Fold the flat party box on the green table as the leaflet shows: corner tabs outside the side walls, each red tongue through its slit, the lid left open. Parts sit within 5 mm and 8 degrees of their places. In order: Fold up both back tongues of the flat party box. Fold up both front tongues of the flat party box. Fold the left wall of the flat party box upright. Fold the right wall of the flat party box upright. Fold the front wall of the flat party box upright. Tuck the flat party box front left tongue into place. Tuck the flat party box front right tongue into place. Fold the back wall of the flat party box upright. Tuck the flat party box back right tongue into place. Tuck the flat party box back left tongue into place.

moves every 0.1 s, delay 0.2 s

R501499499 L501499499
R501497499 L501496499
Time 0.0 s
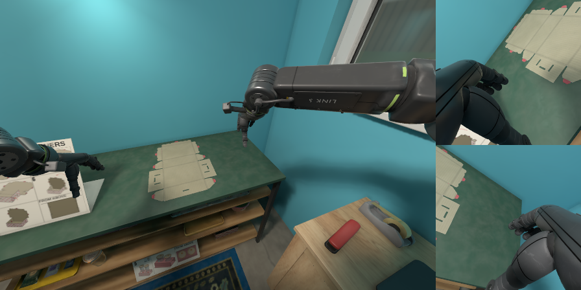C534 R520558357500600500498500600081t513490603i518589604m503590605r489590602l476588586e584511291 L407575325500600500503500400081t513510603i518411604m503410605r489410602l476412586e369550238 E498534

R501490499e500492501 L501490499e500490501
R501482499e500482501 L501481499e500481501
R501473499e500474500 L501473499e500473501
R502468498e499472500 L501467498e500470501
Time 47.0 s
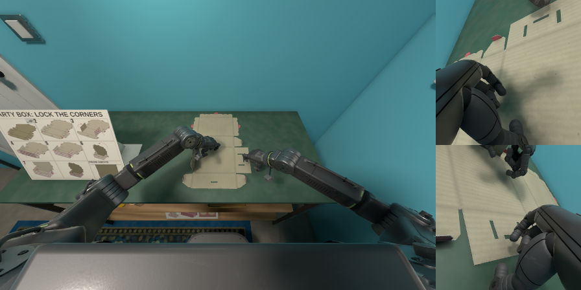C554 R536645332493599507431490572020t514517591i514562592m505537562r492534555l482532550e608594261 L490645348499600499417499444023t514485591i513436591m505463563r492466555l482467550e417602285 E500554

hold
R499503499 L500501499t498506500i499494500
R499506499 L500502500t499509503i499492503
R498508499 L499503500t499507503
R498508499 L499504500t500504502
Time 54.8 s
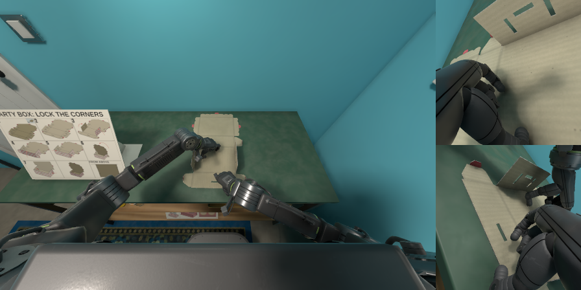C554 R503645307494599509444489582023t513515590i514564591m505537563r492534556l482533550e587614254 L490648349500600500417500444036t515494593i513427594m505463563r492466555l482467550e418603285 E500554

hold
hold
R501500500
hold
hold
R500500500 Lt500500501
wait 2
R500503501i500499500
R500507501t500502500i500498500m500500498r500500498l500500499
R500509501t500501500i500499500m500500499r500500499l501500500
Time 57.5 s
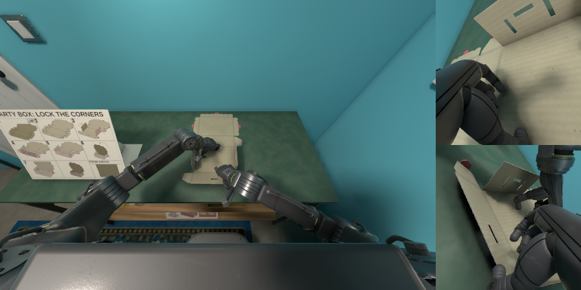C554 R503639313494599509445489583023t515514591i514562591m505537562r492534556l482533551e586613259 L490648349500600500417501444036t514494594i512427595m505463563r492466555l482467550e418603285 E500554

R501492495510500506500t497505499
R501506480513500509500t498504499
R501518471514500509500t501500500
R500529476512499508500t502498501
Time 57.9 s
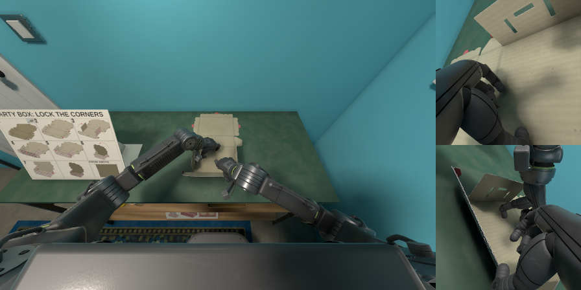C554 R503634316490598515446482582018t512519590i514562591m505537562r492534556l482533551e588613257 L490647349500600500417500444036t515494594i513428595m505463563r492466555l482467550e418603285 E500554

R500533487508499505500
R499527503503499502500e501500493 Lt499500500
R500515516498500499500e498500514
R500499523493500496500t500499500e495498531
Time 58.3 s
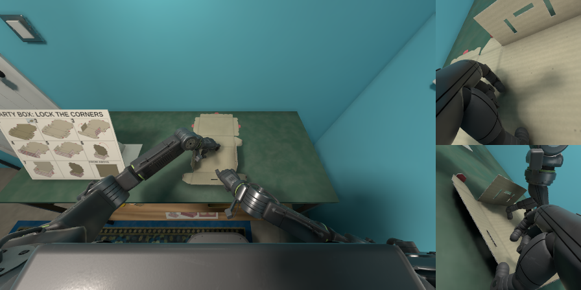C554 R503643310482595527448467579019t513518591i514562591m505537562r492534556l482533551e590613246 L490647349500600500417500444036t515494594i512427595m505463563r492466555l482467550e418603285 E500554

R500488524489500493500e492497541
R499483524486500490500e488495547
R499484525484500489500e484493550 Li501502500
R500491525483500488500
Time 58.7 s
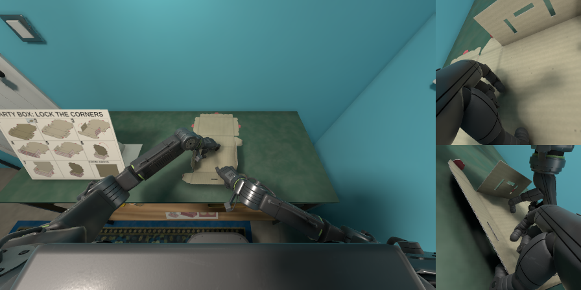C554 R503643317487597519446477581021t514516591i514562591m505537562r492534556l482533551e588612258 L490647349500600500417500444036t515494594i512428595m505463563r492466555l482467550e418603285 E500554

R499499523483499488500
R499509516483499488500e482490538
R499516509483500489500e486488534
R500518503488500492500e493489524 Li501503501
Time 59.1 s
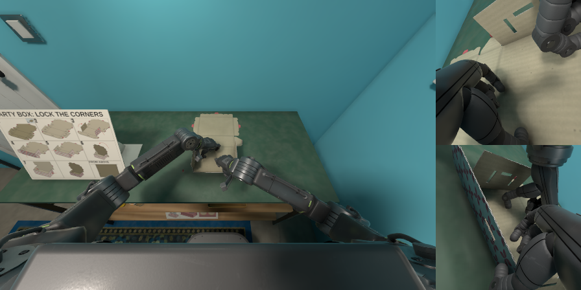C554 R503641324498600502445497583021t514516591i514562591m505537562r492534556l482533551e583610269 L490648349500600500417500443036t515494593i513427594m505463563r492466555l482467550e418603285 E500554

R500516500493500495500e497492515 Lt500501501
R501512498e501494508
R501509498498500499500e502495506 Li501503502
Re502497504
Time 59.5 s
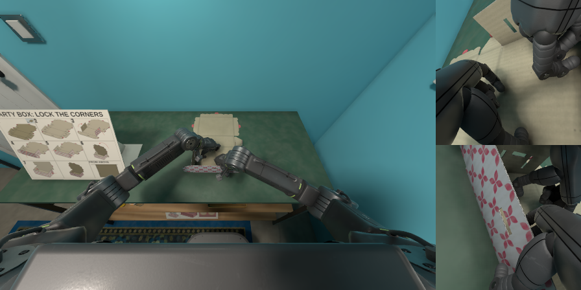C554 R504646325509599487445516582021t514516591i514562591m505537562r492534556l482533551e580607278 L490648349500600500417500444036t515494593i513427594m505463563r492466555l482467550e418603285 E500554

R500504499
Lt499501500
Ri500500502
Rt500501499
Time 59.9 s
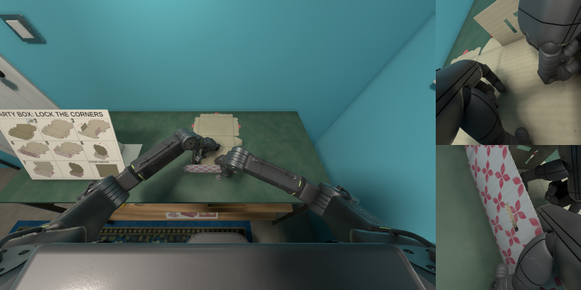C554 R504648325509599486446517582020t513516591i514562590m505537562r492534556l482533551e580606280 L490647349500600500417500444036t515494594i513428595m505463563r492466555l482467550e418603285 E500554

Li501502501
hold
Lt500500501
R500503498i499501502 L497497498499501501500t498505507i501496508
Rt500500501i499501503e501497503 L494483496498501500500t498510511i502489511
L491468495t500513508i503493510
Rt500499501e503493507 L490455495498500499500t501507504i502499505e483483507
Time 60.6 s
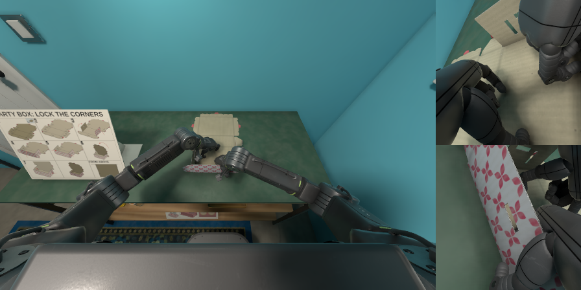C554 R504648325509599486446516582019t514517590i514562591m505537562r492534556l482533551e581605280 L490645348500600500417500444043t513499601i513424603m505463563r492466555l482467550e417602285 E500554

L488450494498500498500t500502501i499497500
Ri499502503 L486455492497500498500t499501500i498495498
L479467488496500498500i498494498
Ri499503502 L470479482496500497500
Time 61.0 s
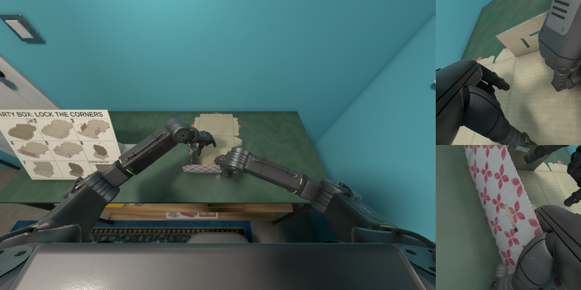C554 R504648325509599486446516582020t514516591i514561591m505537562r492534556l482533551e582604281 L486631346502600498417500444054t513506605i514417606m505463563r492466555l482467550e410597286 E500554

R501504498 L460489473495500497500
Rt500500499 L451494465495499497500
L447497458495499497500
L448498452495498497500
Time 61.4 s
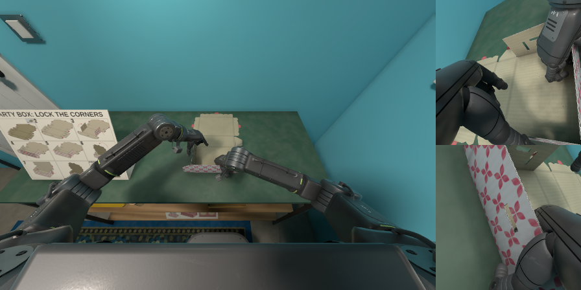C554 R504648325509599486445516582020t514516591i514562591m505537562r492534556l482533551e582604281 L474625338505600493418500443055t513507604i513417606m505463563r492466555l482467550e399593279 E500554

L455501447496496498500
Ri499503502 L465506443497492499500
L478513449498491500500
Ri499504503 L489521463
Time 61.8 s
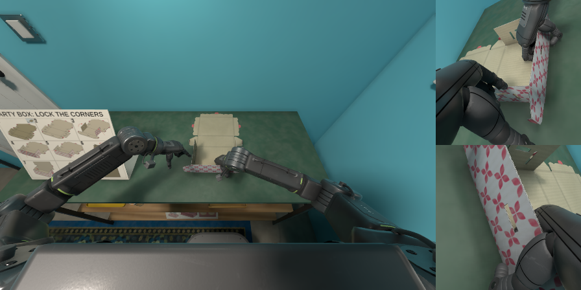C554 R504648325509599486446517582020t514516590i514562591m505537562r492534556l482533551e582604282 L458626322509599490421501439055t513507604i513417606m505463563r492466555l482467550e382584261 E500554

Rt500501501 L497527479499497500500
L500530490
L501526497
L501517501
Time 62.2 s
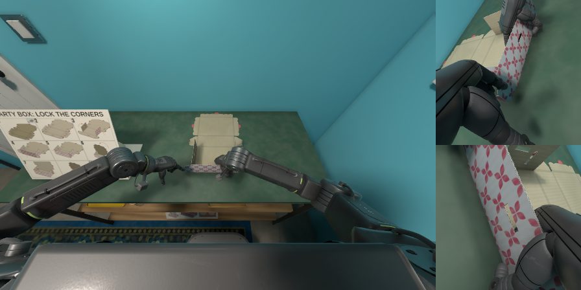C554 R504648325509599486446517582020t514517590i514562591m505537562r492534556l482533551e582604282 L455633313509599490424500435055t513507604i513417606m505463563r492466555l482467550e378581254 E500554

L501508506
L501503512
L502501516
L503500518
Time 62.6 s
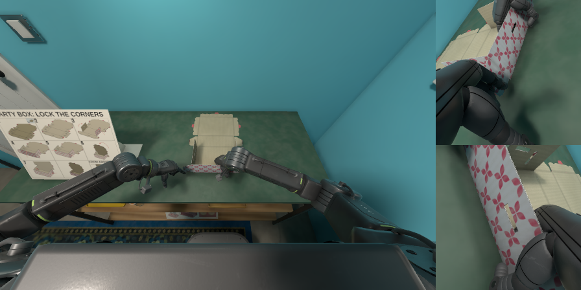C554 R504648325509599486446516582020t514517591i514562591m505537562r492534556l482533551e582604282 L455638314509599489424500435055t513507604i513417606m505463563r492466555l482467550e380584254 E500554

L505500518
Rt499500499i499505502 L508499517
L510499514i500496499
L511499511
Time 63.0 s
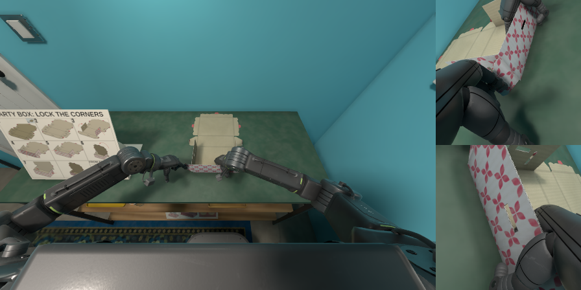C554 R504648325509599486446516582020t514517591i514562591m505537562r492534556l482533551e582604282 L456639319509599489424500435055t513507604i513417606m505463563r492466555l482467550e382587257 E500554

Rt500499500i499505503 L511499507i500495498
L510500504
L508500502
L505500501
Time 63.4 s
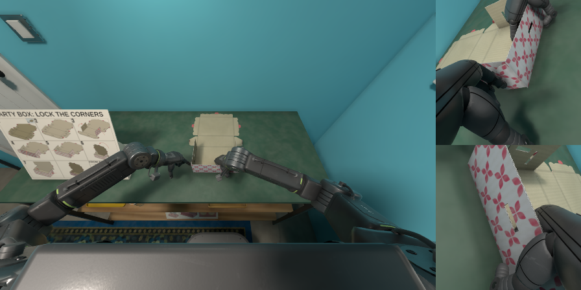C554 R504648325509599486446517582020t513517590i514562591m505537562r492534556l482533551e582604282 L460638323509599489424500435056t513507604i513415605m505463563r492466555l482467550e386590260 E500554

hold
Rt501500500 Li500494498
Li501493498
Li501492497
Li501492497
Rt500501500 Li501492497
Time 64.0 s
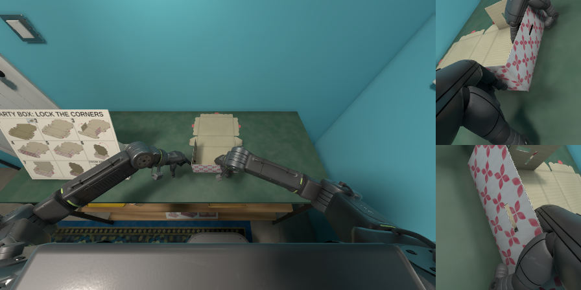C554 R504648325509599486446517582021t514516590i514562591m505537562r492534556l482533551e582604282 L461638324509599489424500435054t513507604i512417606m505463563r492466555l482467550e387592261 E500554

R500502498t499497500i499509503 L501498500t500502499i501490496
R500491498t498491502i498516503e504490511 L496493499t500502500i502489496
R500479497t497484508i499525508e508479520 L491486498i502488496
R501467498501500501500t499484512i500528510e512470525 L491476500501503501500i502490496
R502460498503499502500t500485511i502512508e514465525 L493469503502507502500i500499500
